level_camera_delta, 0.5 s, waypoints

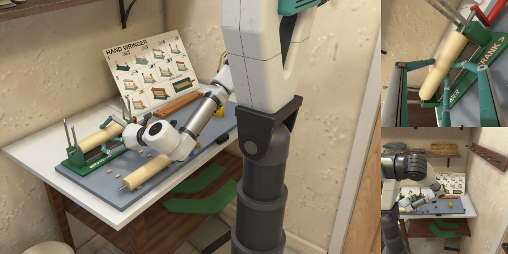R -309 629 1056, -74 34 58, 26 94 -22, 41, tips 0 -33 199, 16 17 197, -16 18 197. Base. Camera 706, -1 49 87, 100 3 0

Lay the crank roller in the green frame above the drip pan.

R500504500500500500487t500502500i500499500m500499500 B500500500
